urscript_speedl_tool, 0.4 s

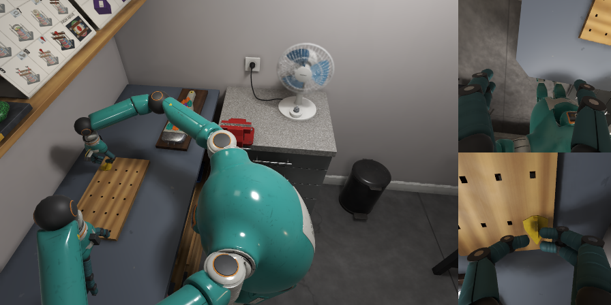R -578 944 842, -4 99 10, -99 -5 14, 14, tips 0 -16 130, 12 15 130, -12 15 130. L -353 719 298, 0 100 0, -2 0 100, 126, tips 0 75 145, 12 -74 147, -12 -74 147. Base. Camera 1002, -1 73 69, 100 2 0

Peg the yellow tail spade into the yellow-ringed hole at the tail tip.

speedl(in_tool([0.007, 0.009, 0.058, 0.00, 0.00, 0.00]), a=5) # right
rq_move(226) # right
set_thumb([0.000, 0.000, 0.000]) # right
set_index([0.000, 0.000, 0.000]) # right
set_middle([0.000, 0.000, 0.000]) # right
speedl(in_tool([0.000, 0.000, 0.000, 0.00, 0.00, 0.00]), a=5) # left
rq_move(0) # left
set_thumb([0.000, 0.000, 0.000]) # left
set_index([0.000, 0.000, 0.000]) # left
set_middle([0.000, 0.000, 0.000]) # left
set_base([0.000, 0.000, 0.000])
